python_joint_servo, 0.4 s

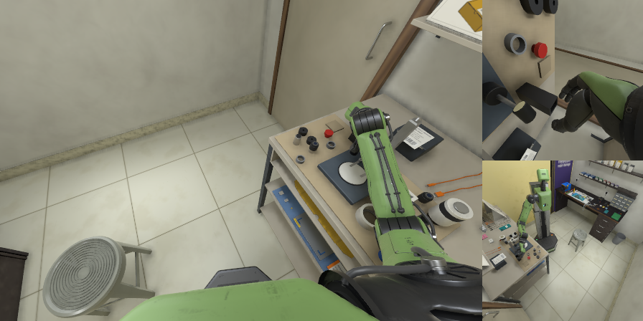R joints 20 37 92 -61 -42, 595 -516 116, 20 -87 -46, 94 30 -18, 49, tips 15 15 124, 24 79 125, 6 79 125, -10 40 66. Torso joints 698. Base. Camera 122 -8 603, 57 -6 -82, -11 -99 0
arm.servo_j([0.347, 0.639, 1.605, -1.061, -0.729])
arm.gripper.move(0.049)
arm.move_thumb(0.015, 0.015, 0.124)
arm.move_index(0.024, 0.079, 0.125)
arm.move_middle(0.006, 0.079, 0.125)
arm.move_ring(-0.010, 0.040, 0.066)
torso.move(0.698)
base.move(0.000, 0.000, 0.000)

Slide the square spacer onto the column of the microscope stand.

arm.servo_j([0.301, 0.641, 1.607, -0.999, -0.729])
